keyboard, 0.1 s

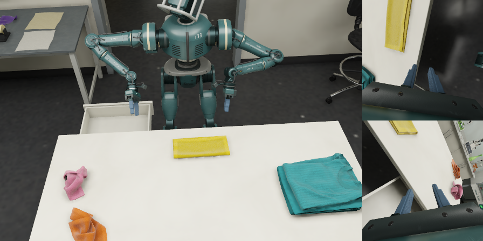R -315 1382 1435, 10 56 -82, -27 -78 -57, 49. L 202 1409 1472, -13 83 -54, -3 55 84, 29. Base. Camera 2281, -3 71 70, 100 4 0

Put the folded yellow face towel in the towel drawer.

R> d13 r2 s9 i2 e2 l2
